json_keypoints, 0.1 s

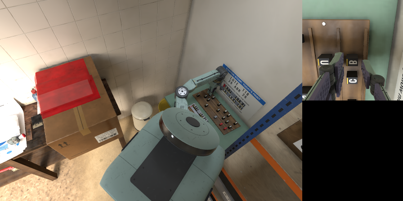R 845 73 52, 0 0 -100, 90 -43 0, 30. Base. Camera -184 -56 1209, 45 35 -82, 62 -79 0
{"arm": {"points": [844.2, 73.4, 171.9, 822.3, 83.8, 51.7, 867.1, 62.4, 52.0]}, "base": [0.0, 0.0, 0.000]}

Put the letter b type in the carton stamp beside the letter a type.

{"arm": {"points": [844.1, 73.5, 167.9, 822.3, 83.8, 47.7, 867.1, 62.4, 48.0]}}
